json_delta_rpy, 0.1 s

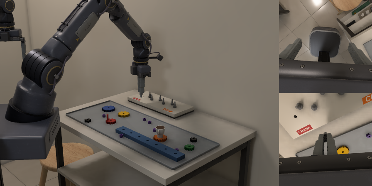R 413 -547 89, 0 1 -100, -94 -34 0, 7. L 445 27 242, 0 0 -100, 0 -100 0, 110. Base. Camera -1173 -499 615, 95 -2 -32, -3 -100 -1

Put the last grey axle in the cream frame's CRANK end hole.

{"right": {"position": {"x": 20.5, "y": -3.4, "z": -0.6}, "grip": 0.00}}
